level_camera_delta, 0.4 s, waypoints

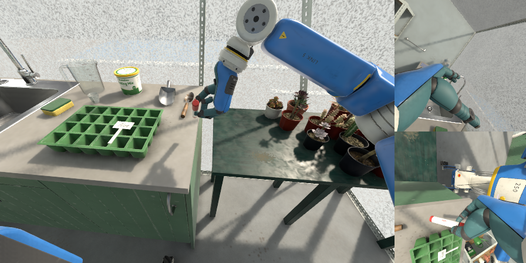R -1 228 356, -71 60 36, 18 66 -73, 3, tips 16 34 124, 16 60 124, 6 45 63. L -467 -30 325, -3 7 100, 98 20 2, 96, tips 15 12 123, 21 -106 124, 4 -106 125. Base. Head 6 41. Camera 1282, 0 66 75, 100 0 0

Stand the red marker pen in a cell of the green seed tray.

R429495481465537513497t502515495i502487495m500500500 L500500500500500500500 B500500500
